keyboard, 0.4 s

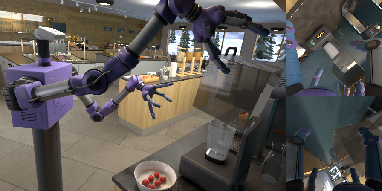R 337 -7 696, 89 45 5, -23 36 90, 195, tips 0 -110 179, 110 0 179, -2 107 180, -110 0 179. L 173 401 1178, 77 34 -54, 58 0 82, 136, tips 0 78 179, 146 0 157, 0 -78 179, -143 0 160. Camera 700, 2 29 96, 100 -8 0

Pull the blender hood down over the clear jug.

R> a33 f28 w28 l5 middle 1 1 0
